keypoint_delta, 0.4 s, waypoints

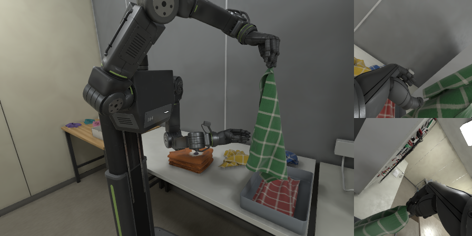R 298 -11 557, 10 96 -25, 62 -26 -74, 0, tips 13 37 104, 20 45 106, 4 35 104, -11 39 102, -24 40 92. L 264 261 643, 84 0 -55, -55 0 -84, 36, tips 12 -15 105, 18 -64 105, 3 -64 105, -10 -64 102, -23 -66 92. Base. Camera 547, -2 25 97, 100 6 0

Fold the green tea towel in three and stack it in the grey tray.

R500500500497501504503499497t501515494i497488496m500499499r500500500l500501500 L520505488501501501497501493t500500500r500500500l500500500 B500500500
